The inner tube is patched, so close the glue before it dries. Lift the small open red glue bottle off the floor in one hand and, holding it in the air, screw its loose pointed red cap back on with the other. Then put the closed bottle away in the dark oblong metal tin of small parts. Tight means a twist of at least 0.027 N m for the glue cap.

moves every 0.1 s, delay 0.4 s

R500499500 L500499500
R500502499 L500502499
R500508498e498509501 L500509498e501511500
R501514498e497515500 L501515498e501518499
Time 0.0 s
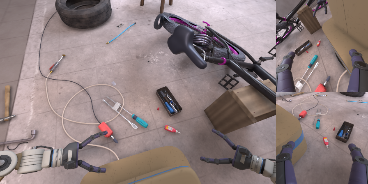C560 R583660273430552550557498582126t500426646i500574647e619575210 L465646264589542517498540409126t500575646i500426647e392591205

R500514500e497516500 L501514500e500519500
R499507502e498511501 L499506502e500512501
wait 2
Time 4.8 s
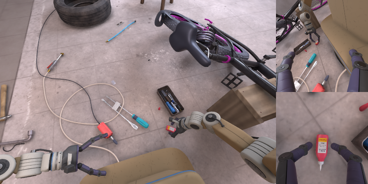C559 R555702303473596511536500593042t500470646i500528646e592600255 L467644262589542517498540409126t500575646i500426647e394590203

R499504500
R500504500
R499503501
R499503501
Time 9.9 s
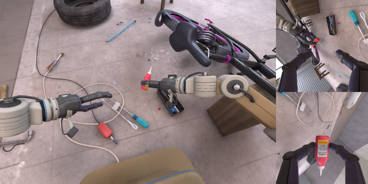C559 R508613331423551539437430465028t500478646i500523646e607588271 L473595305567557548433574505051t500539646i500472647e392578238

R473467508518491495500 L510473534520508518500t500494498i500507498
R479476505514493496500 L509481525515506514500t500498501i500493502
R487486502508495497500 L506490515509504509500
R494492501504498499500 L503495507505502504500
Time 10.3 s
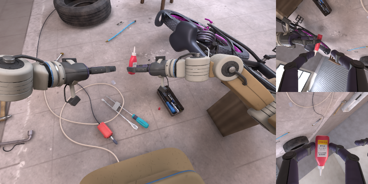C559 R495594336419543539442453433029t500477646i500523646e597585285 L477579324555557560417539539031t500528645i500481645e398563258

R498496500 Lt500501500
hold
L500499499
L500499500t500499500i500502500
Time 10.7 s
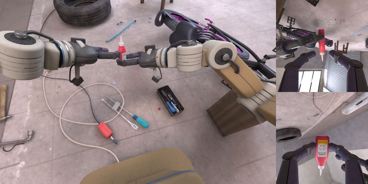C559 R488587338418541539446466423029t500477646i500523646e592582290 L480573332552555565416519550034t500526646i500475647e402558263

L502501502i500501500
L505504505499500500500
L508507510
L510510513499500500500i500501500
L510510513t500496499i500506498
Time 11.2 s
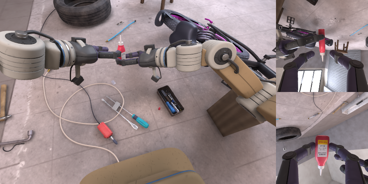C559 R488587338418541540446466423029t500477646i500523646e592582290 L480573333552555566416519550034t500526646i500475647e402559263

L509508511500500500500t500499500i500501500
L507506507
L504503504
hold
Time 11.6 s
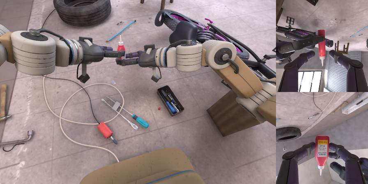C559 R488587338418541540446466423029t500477646i500523646e592582290 L483578337552557564416520550033t500525646i500476647e407560265

L500499500i500499500
hold
L500499499t500496500i500505500
Li500505500
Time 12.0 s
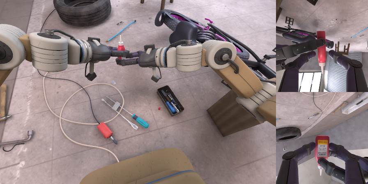C559 R488587338418541540446466423029t500477646i500523646e592582290 L486580341552557564416520550031t500524646i500477646e409561265

Lt500496500i500505500
Lt500496500i500505500
Lt500496500i500505500
Lt500496500i500505500
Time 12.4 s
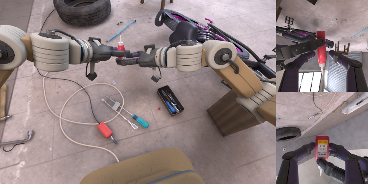C559 R488587338418541540446466423029t500477646i500523646e592582290 L486581341552556564416520550027t500522646i500478647e409561265

Lt500498500i500501500
Lt500495498i500508497
Lt500490496i500517493
Lt500485493i500523489
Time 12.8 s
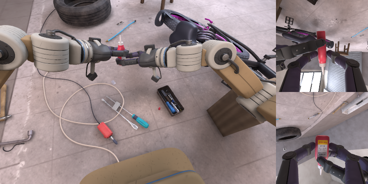C559 R488587338418541540446466423029t500477646i500523646e592582290 L486581341552556564416520550017t500517646i500484647e409561265

Lt500486494
Lt500485494i500522490
Lt500486494
hold
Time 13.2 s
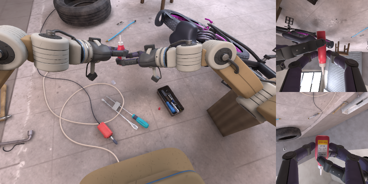C559 R488587338418541540446466423029t500477646i500523647e592582290 L486581341552556564416520550015t500516646i500485646e409561265

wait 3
L499497498
hold
hold
L500497499
hold
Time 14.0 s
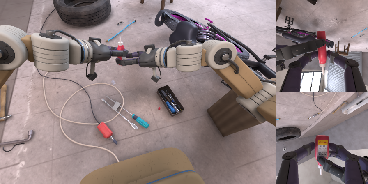C559 R488587338418541540446466423029t500477646i500523647e592582290 L486581341552556564416520550014t500516645i500485646e409561265

Rt500502500i500495499
Rt500501500i500498500
Rt500499500i500501500
Rt500497500i500503500
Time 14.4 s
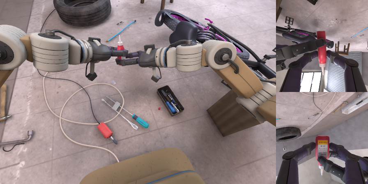C559 R488587338418541540446466423029t500478646i500523647e592582290 L486580341552556564416520550014t500516645i500485646e409561265

Rt500495500i500505500
Rt500493500i500506500
Rt500495500
Ri500502500
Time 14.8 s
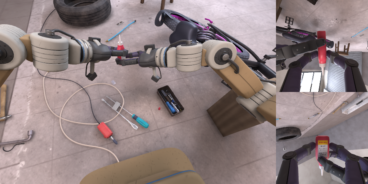C559 R488587338418541540446466423032t500477646i500525647e592582290 L486580341552556564416520550014t500516645i500485646e409561265

R501498499
R504496497
R509495495501499499500t500506500i500493500
R518495492504498495500t500502500i500496499
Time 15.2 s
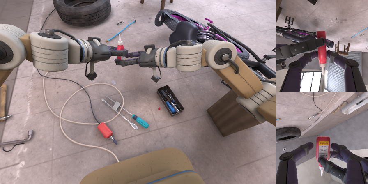C559 R488587338418541540446466423044t500470646i500531647e592582290 L486580340552556564416520550014t500516645i500485646e409561265

R525499490507496490500t500505499i500491498
R527510492513493482500t500505500i500494500
R526523494518489475500
R522536499520486470500t500504501i500497501
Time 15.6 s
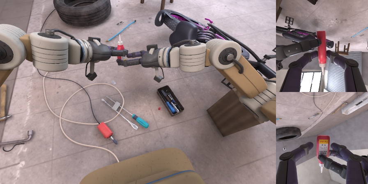C559 R493586336418542540446470421037t500473646i500527647e596581290 L486580340552556564416520550014t500516645i500485646e409561265

R518547504521483468500t500502499i500497499
R514552507520481469500t500506498i500491497 L500499499501501501500
R513554507518479470500t500501500i500499500 L499499499501501502500
R513555507518478470500 L498499500504502505500
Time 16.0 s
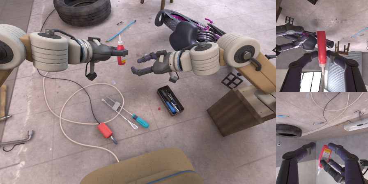C559 R505599334432561541459514410026t500478646i500521647e602575292 L486580341552556564416520550014t500516645i500485646e409561265

R512553506517478471500 L498499501507504509500
R513555506516476471500 L497500501510507514500
R515554505515474472500 L496501501513508518500
R517554503514472472500 L495502501514509520500
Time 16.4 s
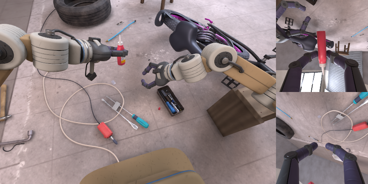C559 R510621337448575540496545411020t500480646i500518646e599576292 L486580341551557565416515552014t500516645i500485646e409560265

R519554502514471472500 L495502501515509521500
R521553500514470473500 L495501502515509521500
R522552497513468474500 L494502502515509520500
R525550495512467475500 L495502502515510520500
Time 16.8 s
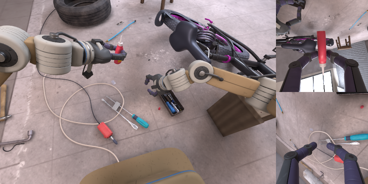C559 R518649340468585541556552436022t500480646i500519647e595578293 L484582342543556570424480562014t500516645i500485646e408558266

R527548493512466476500 L495502502515509520500
R527546491510467479500 L495501501515509520500
R525544492508470482500 L494502501514509520500
R520538494506475485500e476510496 L495502502513508519500
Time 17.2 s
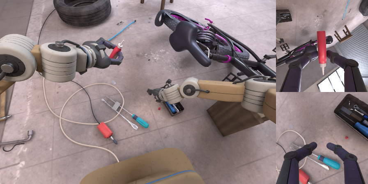C559 R528670339480587545591533475022t500480646i500519647e591579294 L482583343538553576442449564014t500516645i500485646e405557265

R514532496504481489500e474510495 L496501501512508517500
R507520499503489494500e480510493 L497500500509506511500
R503511499501495497500e487508493 L498500500506503507500
R501503499500498499500
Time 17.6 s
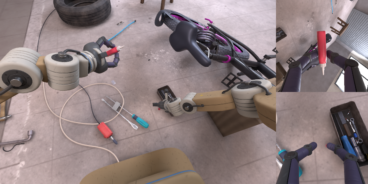C559 R539691336484587547597504524022t500480646i500519647e584583292 L479584345533546583473421555014t500516645i500485646e402555264

hold
hold
hold
R500498500
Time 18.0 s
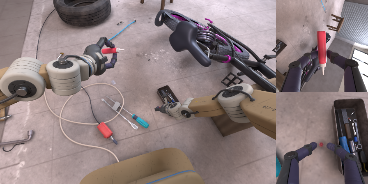C559 R541696336484587547595500532022t500480646i500519647e578586290 L478585345532543584483415550014t500516645i500485646e401554264

hold
R499500500t500502499i500497499
R499502500t500506498i500492497
R499506500t500502499i500497499
R499510501t500504499i500495498
R499511501t500497502i500504502
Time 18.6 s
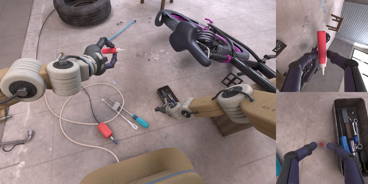C559 R541697336484587547595500532022t500480646i500519646e578586290 L478585345532543584483415550014t500516645i500485646e401554264

R499509501t500501500i500499500
R500506500t500504499i500494499
R500503500t500500501i500502501e475509481
Rt500498501
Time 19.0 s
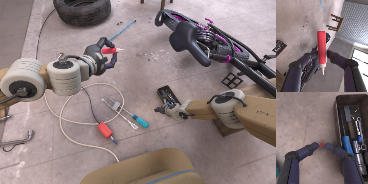C559 R540702337484587547595500532015t500483646i500515645e571590285 L478585345532543584483415550014t500516645i500485646e401554264

R499497500
hold
R500497499
hold
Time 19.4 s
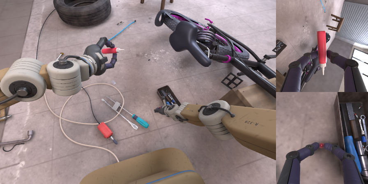C559 R540704337484587547595500532014t500484646i500514646e563593279 L478585345532543584483415550014t500516645i500485646e401554264

hold
Rt500505500i500495500
hold
Rt500505500i500495500
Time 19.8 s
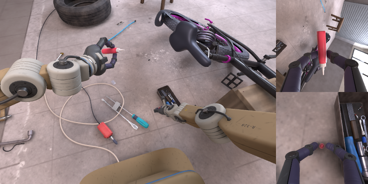C559 R540704337484587547595500532017t500483646i500517646e561594278 L478585345532543584483415550014t500516645i500485646e401554264

Rt500505500i500495500
Rt500505500i500495500
Rt500502499i500496499
Rt500502498i500495497
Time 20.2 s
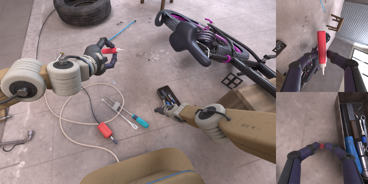C559 R540704337484587547595500532008t500487646i500512647e561594278 L478585345532543584483415550014t500516645i500485646e401554264

hold
Ri500496498
Rt500503499
hold
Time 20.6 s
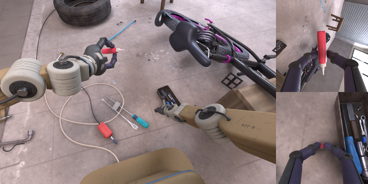C559 R540704337484587547595500532006t500488646i500511647e561594278 L478585345532543584483415550014t500516645i500485646e401554264

hold
R500495499
R500493498
R501486498499500501500
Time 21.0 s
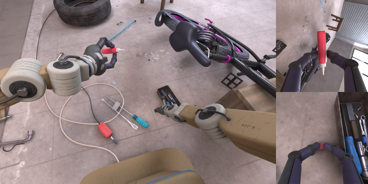C559 R540704337484587547595500532006t500488646i500511646e561594278 L478585345532543584483415550014t500516645i500485646e401554264

R500478497497499503500
R498466497493500506500
R494457497489501509500
R489448499486505513500
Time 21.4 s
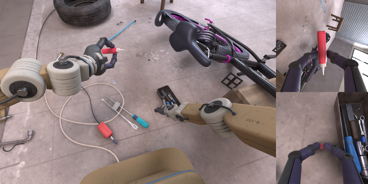C559 R540702337484587547595500532006t500488646i500511646e569590285 L478585345532543584483415550014t500516645i500485646e401554264

R485444500483509516500
R482444501482513516500
R481443501482518516500
R481442501482522515500
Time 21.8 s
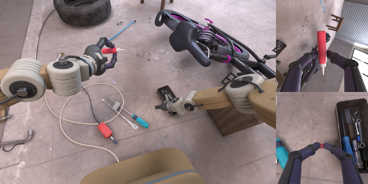C559 R536682335472590534595520525006t500488646i500511646e587576298 L478585345532543584483415550014t500516645i500485646e401554264

R481442501482524515500
R480441501481526514500
R480440501480528513500
R481441500481529512500
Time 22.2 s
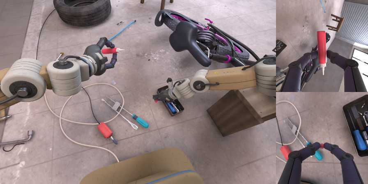C559 R528658336459588521589544491006t500488646i500511646e598564302 L478585345532543584483415550014t500516645i500485646e401554264

R482441499481530512500
R483442499481529511500
R483441500480530511500
R482440499479531510500e493479510
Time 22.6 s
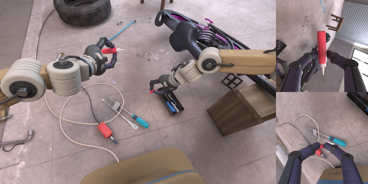C559 R519633336450585518565551444006t500488646i500511646e603556303 L478585345532543584483415550014t500516645i500485646e401554264

R482439498479531510500e490476511
R483440499479531509500
R483441499478531508500
R481445500477531508500
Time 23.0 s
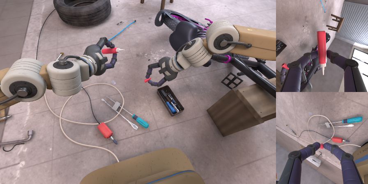C559 R512607336444581518524537410006t500488646i500511646e603548306 L478585345532543584483415550014t500516645i500485646e401554264

R480452501477529507500
R480464502480524506500e478475508 L499498499500501500500
R481475503484520505500e481479506
R487487503490512503500
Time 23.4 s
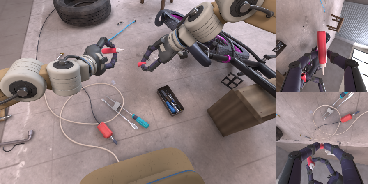C559 R506586336442580519482511402006t500488646i500511646e597537310 L478585345532543584483415550014t500516645i500485646e401554264

R492495502495506502500
R496497501
hold
hold
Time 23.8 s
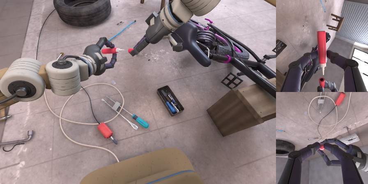C559 R498576337442580517454485412006t500488646i500511646e589529313 L478585345533543584483415550014t500516645i500485646e400554264

R500499499
hold
R499499499
R497500499
R495501499
R495501500500501499500
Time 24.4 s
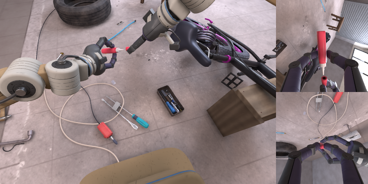C559 R497575338442579517453484413006t500488646i500511646e589529313 L478585345533543584483415550014t500516645i500485646e400553263

R496501500
R496501501
R495501501
R495501501
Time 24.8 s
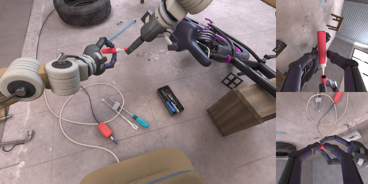C559 R496576338442580517453485413006t500488646i500511646e587529313 L478585345533543584483415550014t500516645i500485646e400553263

R495501501
R495501501
R495501501
R496500501
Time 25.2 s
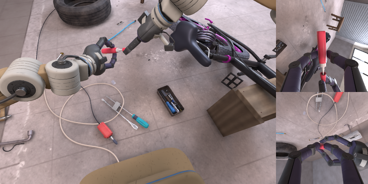C559 R494577339442580517452485413006t500488646i500511646e585530314 L478585345533543584483415550014t500516645i500485646e400553263

R496500501
R495501501
R495501502
R495500502
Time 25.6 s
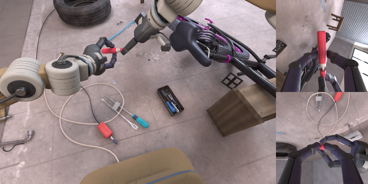C559 R492578340442580517452485413006t500488646i500511646e583530314 L478585345533543584483415550014t500516645i500485646e400553263

R496500500
R501498499 L500498499
hold
hold
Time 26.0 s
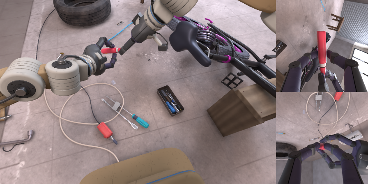C559 R490579340442580517453485413006t500488646i500511646e580530314 L478585345533543584483415550014t500516645i500485646e400553263

R500499499
hold
hold
R500498499496502502500t500505498i500495498
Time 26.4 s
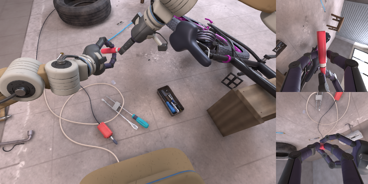C559 R490579340442580517452485413006t500488646i500511646e581530314 L478585345533543584483415550014t500516645i500485646e400553263

R500499499491504504500t500508496i500490496
R501499500484507507500t500509496i500489496
R501499501479510510500
R501499501477511511500i500488495
R501499501476511511500
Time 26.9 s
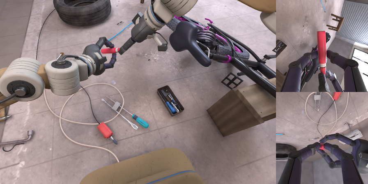C559 R490579340440579512450475417005t500489645i500511646e581532314 L478585345533543584483415550014t500516645i500485646e400553263

R501500501475512512500
R501500500476512512500
R501500500476512511500
R501500500477511511500
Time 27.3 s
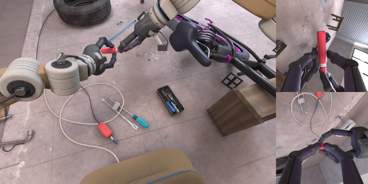C559 R490579341428570497445441442004t500490645i500511646e584537314 L478585345533543584483415550014t500516645i500485646e400553263

R501500500482508509500
R501500499489505506500t500506498i500491497
R500499499495503503500t500502499i500497499
Rt500499500i500501500
